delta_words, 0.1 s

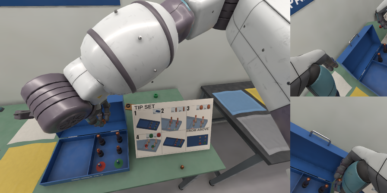R -173 363 263, 1 100 2, 1 -2 100, 5, tips 22 43 152, 30 69 154, 6 69 154. L -553 292 196, -1 100 1, -28 1 -96, 119, tips 22 14 152, 30 -130 154, 6 -130 154. Base. Head -10 42. Camera 649, 0 67 74, 100 0 0

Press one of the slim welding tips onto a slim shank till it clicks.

R left 31 down 29 near 19 tipaway 1 ccw 2 close 5t501508498i499495498m500496499 L right 0 tipaway 0 B500500500
